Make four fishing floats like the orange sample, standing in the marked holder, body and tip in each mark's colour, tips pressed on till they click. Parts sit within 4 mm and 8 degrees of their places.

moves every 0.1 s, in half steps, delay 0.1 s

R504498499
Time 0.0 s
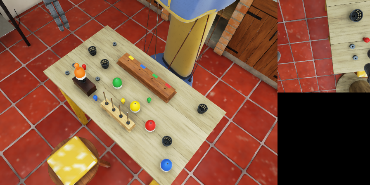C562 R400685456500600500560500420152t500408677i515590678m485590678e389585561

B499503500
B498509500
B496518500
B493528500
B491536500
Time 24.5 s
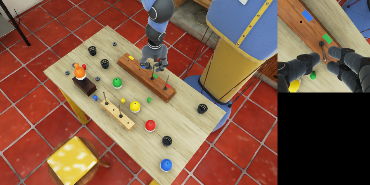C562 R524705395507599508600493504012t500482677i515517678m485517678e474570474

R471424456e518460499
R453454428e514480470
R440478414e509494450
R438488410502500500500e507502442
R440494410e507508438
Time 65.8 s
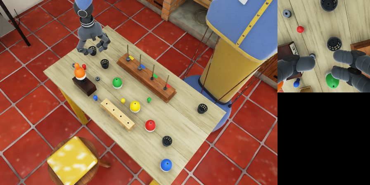C562 R448708419501600501588498548027t500475659i515524661m485524661e471584518

R420560508501482504500
R422562508501482504500e485550478
R426564507498484502500e483564484
R430566509498484502500e485558480
R436562506499484504500e486558476
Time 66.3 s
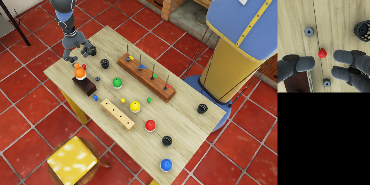C562 R425726422502600501578498562027t500475659i515524661m485524661e468594512

R450556504499490504500e489560481
R464548503e492550485
R478534503e494534485
R490522502
R500510500500498502500
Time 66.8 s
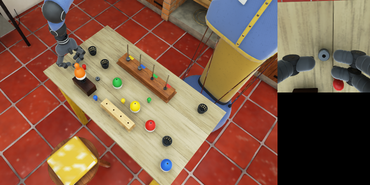C562 R414739423501600501574499567027t500475659i515524661m485524661e465606507

hold
hold
hold
R502508500
R502518498
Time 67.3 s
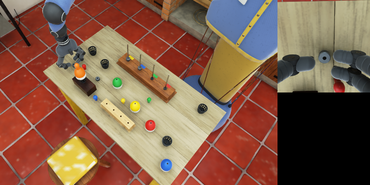C562 R414741423500600501574499568027t500475659i515524661m485524661e465607507

R504522497
R502518500
R502512500
R504506499
R504502501
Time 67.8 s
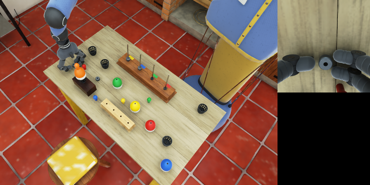C562 R413746423500600501574499568027t500475659i515524661m485524661e465610506

hold
Rt500505500i500495500m500495500
Rt500506500
Ri500495500m500495500
Rt500503500i500495500m500495500
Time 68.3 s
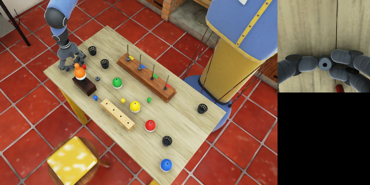C562 R414747423500600501574499568018t500479659i515520660m485520660e464610506

Rt500503500i500495500m500495500
Rt500498500i500495500m500500499
Rt500499499i500499499m500499499
Rt500502498i500499498m500497498
Rt500505497i500498498m500496498
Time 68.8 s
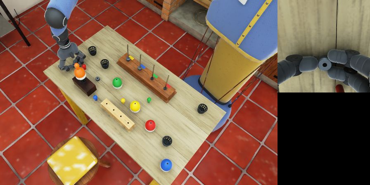C562 R414747423500600501574499568014t500479658i515516660m485517660e464610506

Rt500504498m500497499
R504492499i500498500
R504472499
R508448497500502500500t500503499m500496499
R525424494500508500500t500504499i500497499
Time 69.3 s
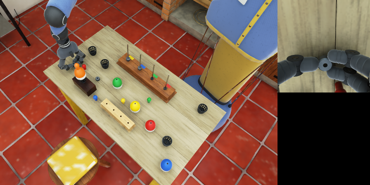C562 R414743423500600501574499568012t500481657i515515660m485516660e465609506

R545410489500512500500
R563416486500516500500m500496498e507466519
R576426482500518500500t500505498i500497498m500495498e506470515
R586436479502518500500i500496498e506476511
R594444480502518498500t500505498m500494497e505480507
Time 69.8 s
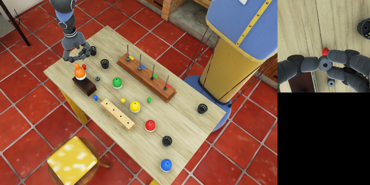C562 R429722419499600500582501557011t500482658i515515660m485516660e467599514

R596452479502518498500e505482503
R598454477500518498500e504480499
R600460477500518498500e506460489
R602464476502518498500e505458481
R604468476501518496500e501478482
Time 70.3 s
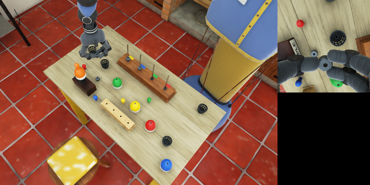C562 R455710413499600500591501542011t500482658i515515660m485516660e469591515

R604470476499518496500e500492484
R604472476500518498500e501486478
R606476476502518498500e506458461
R605476474502518498500e506456459
R605478474500518498500e504474459
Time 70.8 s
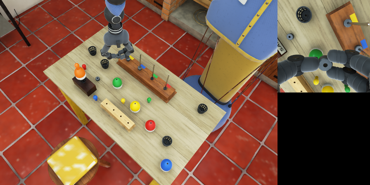C562 R482703407499600500597501525011t500482658i515515660m485516660e470582508

R606484476500518498500e500488458
R606488478502518498500e497494452
R604490476501518496500e500494445
R598494477500516498500e501494443
R584498479500512498500e500498449
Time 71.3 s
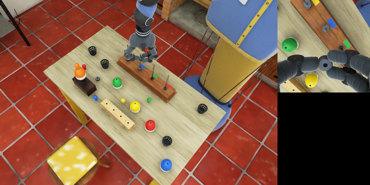C562 R510700400499600501600501508011t500482658i515515660m485516660e471576493

R569504485e500504458
R545510491e498510474
R527510494
R514506496
hold
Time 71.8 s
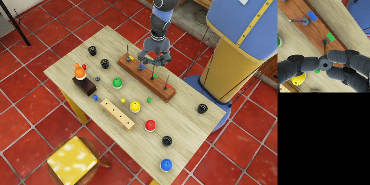C562 R523702397500600501600500504011t500482658i515515660m485516660e471576481

hold
hold
R504500501
R502504502
R502508502
R504510499
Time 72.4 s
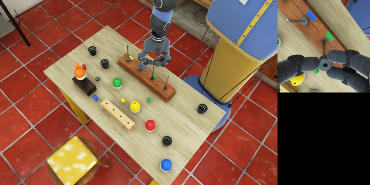C562 R524703397500600500600500504011t500482658i515515660m485516660e471577481

R504512499
R502514500
R502524500
R504538499
R504554499e490536489
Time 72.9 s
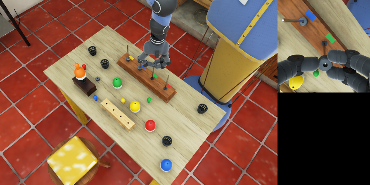C562 R524708397500600501600500504011t500482658i515515660m485516660e470580480

R502562500
R504560499
R504552501
R502542502
R502532500
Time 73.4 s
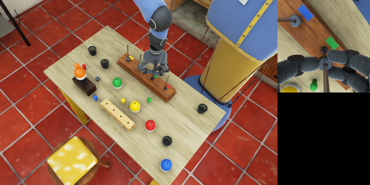C562 R524724397500600501600499504011t500482658i515515660m485516660e467591475

R504522499
R504516499t500503500i500497499m500495498
Rt500501500i500499500m500498500
Rt500499500i500501500m500501500
Rt500498499i500502500m500502500
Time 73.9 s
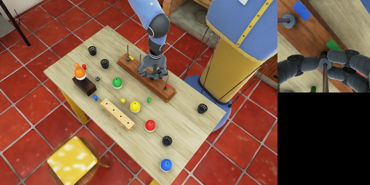C562 R524731397500600501600500504012t500481659i515515660m485516660e466597474

Rt500497499i500504499m500504499
hold
Ri500503500m500503500
hold
Rt500500501i500502501
hold
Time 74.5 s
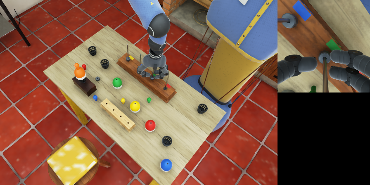C562 R524730397500600501600500504020t500478658i515520660m485521660e466597474

Rt500500501
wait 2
R502472500e503478510
R502442500e507456517
R504416501e510442527
R502404502500502500500t500497500i500503500m500503500
R490398502500506500500
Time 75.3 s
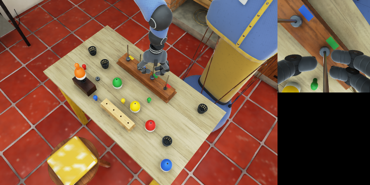C562 R524720397500600500600500504020t500478659i515521660m485521660e468588477

R472404500502508500500m500503500
R446426502502510500500e511458557
R421450502502512500500
R408482504502512500500
R403510503500510502500
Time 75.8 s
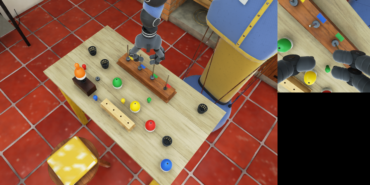C562 R512698398500600500600500496026t500475659i515524660m485524660e471575491

R405528502500510502500e492528529
R410538504500512502500e493530519
R413546503500512502500e491534518
R413552503500512502500
R418556504499510504500
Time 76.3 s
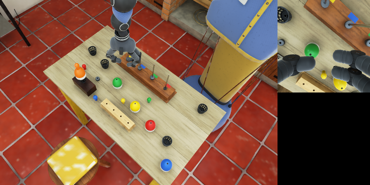C562 R485706399501600501599499486026t500475659i515524660m485524660e469582499

R418560504499510504500
R422562504498512502500
R423566502500512502500e491540491
R430566503500510502500e492538485
R438564501498510502500e492542487
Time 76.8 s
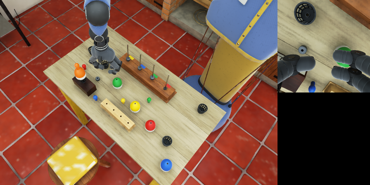C562 R462724401501600501597499475026t500475659i515524660m485524660e466593499

R450558502499508504500
R466548501499504504500
R480536501
R492524499
R498510498
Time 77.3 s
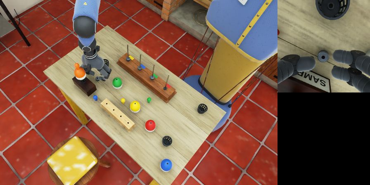C562 R449739401501600501595500470026t500475659i515524660m485524660e465602496

hold
hold
hold
R504512499
R504526499
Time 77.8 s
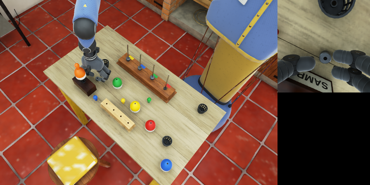C562 R449740401500600501595500470026t500475659i515524660m485524660e465603496

R504528499
R502518498
R504508499
hold
hold
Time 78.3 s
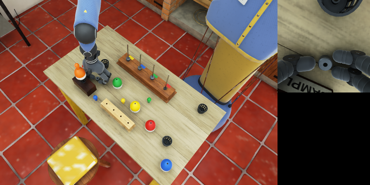C562 R449747401500600501595500470026t500475659i515524660m485524660e464606494

Rt500505500i500496500m500496500
Rt500506500i500495500m500495500
Ri500495500m500495500
Rt500503500i500495500m500495500
Rt500502500i500495500m500495500
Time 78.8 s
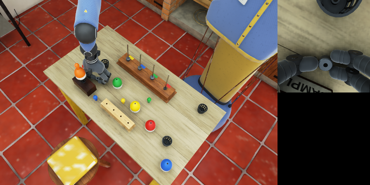C562 R449747401500600501595500470017t500480659i515519660m485520660e464606494

Rt500498500i500495500m500500499
Rt500499500i500500499m500499500
Rt500502498i500499499m500498499
Rt500505498i500499499m500496499
Rt500504498i500498499
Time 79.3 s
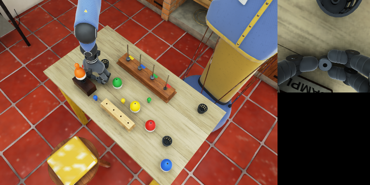C562 R449747401500600501595500470014t500480659i515516660m485518660e464606494

R502492500t500504499i500497499m500496499
R502474500e502486498
R506452499m500496498
R522430497500496500500t500504498i500497499m500495498
R537414492500494500500
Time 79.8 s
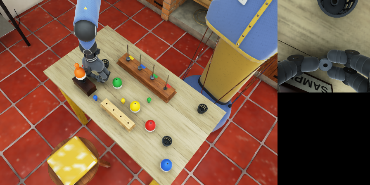C562 R449742401500600500595500470012t500481658i515515660m485517660e464603495

R555414490502492500500t500505498i500496499e507458505
R569424485502490498500i500496498m500494497e507458495
R576436482502490498500e507464491
R584442481502490500500i500496498e506468487
R590450482502490500500e505474481
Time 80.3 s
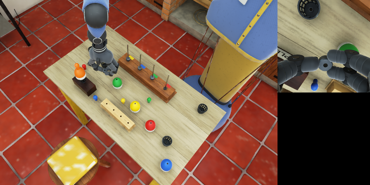C562 R464721398500600500597500478011t500482658i515514660m485516660e467591497

R592454480500490498500e505476481
R596460481500488498500
R596464481502488498500
R598468479502490498500
R600470477502490498500e506480459
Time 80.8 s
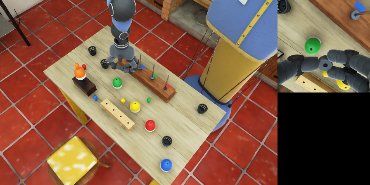C562 R489709393499600500599501488011t500482658i515514660m485516660e468583491

R600474479500490498500e509478454
R600476479500490498500
R598478481500490498500
R600482481502490500500
R596486479502490500500
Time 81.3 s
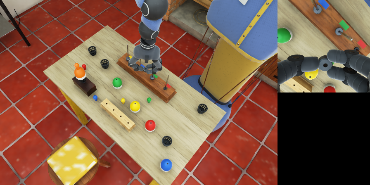C562 R515703387500600500600500497011t500482658i515514660m485516660e471577477

R590490480500492498500e514490443
R575494485500494498500
R559496489
R541500492
R526504496
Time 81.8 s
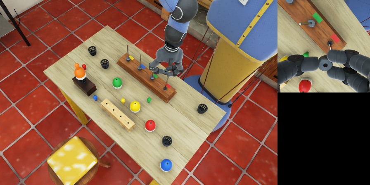C562 R537701382499600501600501504011t500482658i515514660m485516660e475574459

R514504498
R506500499
hold
hold
R504502501
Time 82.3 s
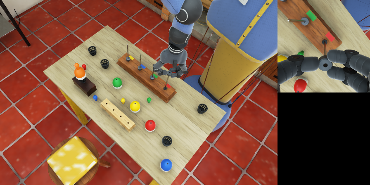C562 R540702382500600500600500504011t500482658i515514660m485516660e475575457

R502506502
R502508500
R502510500
R504512499
R504514499
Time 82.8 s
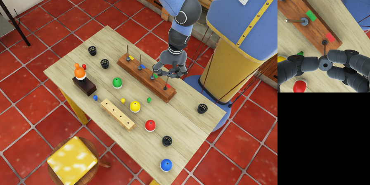C562 R540704382500600501600500504011t500482658i515514660m485516660e475577456

R504524499
R502538500e493528493
R502554500e490538489
R502564500e488552488
R504562499e490552487
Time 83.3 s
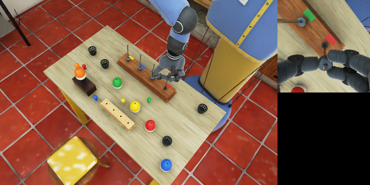C562 R540714382500600501600500504011t500482658i515514660m485516660e474583453

R504552501e493542491
R504542501
R504532499
R502522500
R502514500t500504498i500497498m500495497
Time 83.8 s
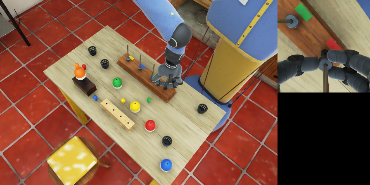C562 R540728382500600501600500504011t500482658i515514660m485516660e472594449

R502506500t500501499i500499499m500498499
R504500499t500499500i500501500m500501500
Rt500498500i500502500m500502500
Rt500497500i500504500m500504500
Rt500497500
